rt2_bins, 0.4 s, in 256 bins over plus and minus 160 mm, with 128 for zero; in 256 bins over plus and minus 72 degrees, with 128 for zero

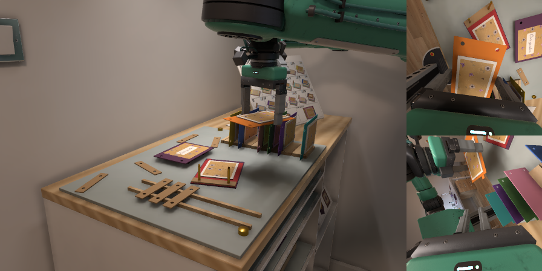R 486 46 235, -70 50 -51, 43 -26 -86, 22. L 458 229 152, 0 -1 -100, 95 -31 1, 104. Base. Camera 94 936 335, 59 -76 -29, -79 -61 0

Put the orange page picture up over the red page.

0 157 121 121 114 107 145 205 151 147 107 128 128 156 27 128 128 128
